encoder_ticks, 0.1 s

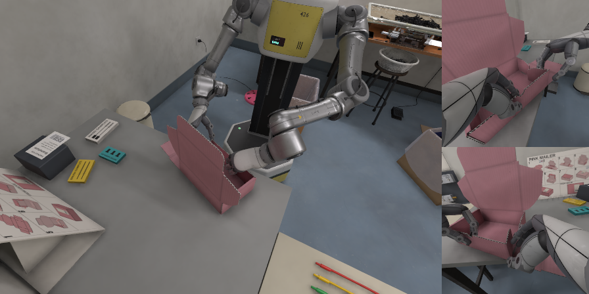R joints 21 23 -20 110 17 -65 73, 693 -169 845, 28 61 -74, 92 -40 2, 31, tips 15 27 134, 24 73 135, 7 75 135, -12 76 131. L joints 68 20 -50 55 92 -60 -10, 754 -40 848, -31 -28 -91, -62 78 -3, 0, tips 17 -43 133, 24 -60 135, 6 -54 134, -11 -54 131. Torso joints 672. Base. Camera 1254 47 1484, -65 -19 -74, -34 94 6
2287,2315,1816,3296,2239,1303,2882,31,15,27,134,24,73,135,7,75,135,-12,76,131,2819,2274,1476,2677,3100,1366,1939,0,17,-43,133,24,-60,135,6,-54,134,-11,-54,131,672,0,0,2048

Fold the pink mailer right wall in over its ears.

2304,2288,1799,3285,2213,1284,2897,33,15,26,134,25,76,135,7,75,135,-12,76,131,2817,2270,1473,2672,3099,1366,1934,0,8,-70,121,22,-43,127,5,-46,130,-11,-55,131,672,0,0,2048
